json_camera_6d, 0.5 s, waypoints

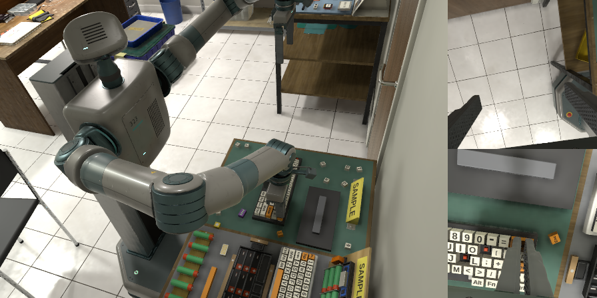R 177 196 1094, 13 70 70, -34 70 -63, 6. L 233 -375 1332, 13 70 70, -38 69 -62, 128. Base. Camera 972, -13 -70 -70
{"right": {"position": [0.177, 0.196, 1.094], "rotation": [0.930, 0.157, -0.333, -0.344, 0.696, -0.631], "gripper": 0.006}, "left": {"position": [0.233, -0.375, 1.332], "rotation": [0.918, 0.184, -0.352, -0.376, 0.690, -0.618], "gripper": 0.128}, "base": [0.000, 0.000, 0.000]}

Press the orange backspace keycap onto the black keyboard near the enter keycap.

{"right": {"position": [0.180, 0.208, 1.107], "rotation": [0.930, 0.159, -0.330, -0.343, 0.696, -0.631], "gripper": 0.008}, "left": {"position": [0.234, -0.374, 1.333], "rotation": [0.918, 0.184, -0.351, -0.376, 0.690, -0.619], "gripper": 0.128}, "base": [0.000, 0.000, 0.000]}
